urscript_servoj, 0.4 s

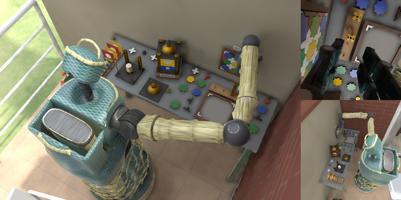R joints 157 68 30 98 -69 -92 -72, 647 -580 290, 0 1 -100, -100 0 0, 34. Torso joints 617. Base. Camera -401 -694 1678, 40 29 -87, 49 -87 -6
servoj([2.7439, 1.1909, 0.5264, 1.7083, -1.2026, -1.6141, -1.2553])
rq_move(176)
set_torso([0.617])
set_base([0.000, 0.000, 0.0000])

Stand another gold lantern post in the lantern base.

servoj([2.6834, 1.2358, 0.4824, 1.7585, -1.2746, -1.5116, -1.2406])
set_torso([0.615])
